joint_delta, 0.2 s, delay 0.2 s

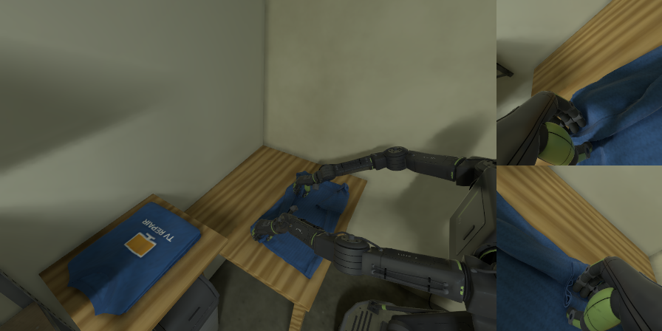R joints 69 28 -94 54 51 -35 49, 677 -221 820, 6 0 -100, 100 1 6, 23, tips 15 28 124, 21 67 124, 4 66 125, -13 65 121, -27 66 109. L joints 76 9 -116 39 67 -31 57, 698 125 819, 5 0 -100, -100 -1 -5, 22, tips 15 -28 124, 21 -66 125, 4 -65 126, -13 -66 121, -27 -68 109. Torso joints 471. Base. Camera 359 714 1745, 46 -65 -60, -83 -56 -2

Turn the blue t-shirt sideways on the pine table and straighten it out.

R500489502479513505484489t500506500i500494501m500494500r500492500l500493500 L490486513461527504457486t500494500i500508500m500510499r500507500l500508500 B500500500
